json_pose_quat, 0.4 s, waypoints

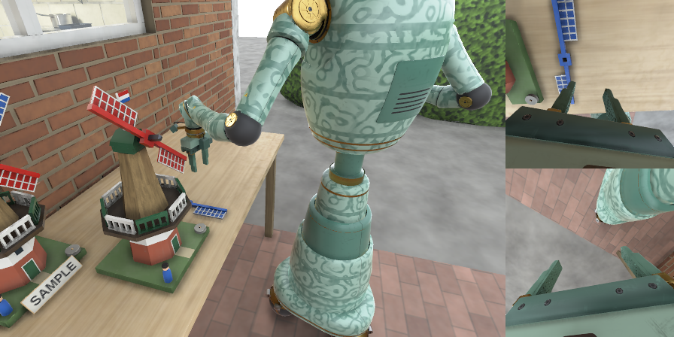R 132 -318 888, -1 1 -100, 0 100 1, 110. L 244 482 881, 0 -1 -100, 50 -86 1, 52. Base. Camera -645 718 1402, 77 -39 -51, -46 -89 -1
{"right": {"position": [0.132, -0.318, 0.888], "rotation": [0.004, -0.001, -1.000, -0.003], "gripper": 0.110}, "left": {"position": [0.244, 0.482, 0.881], "rotation": [0.004, 0.965, 0.262, 0.000], "gripper": 0.052}, "base": [0.000, 0.000, 0.000]}

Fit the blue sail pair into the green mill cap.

{"left": {"position": [0.238, 0.494, 0.869], "rotation": [-0.016, 0.958, 0.284, 0.044]}}
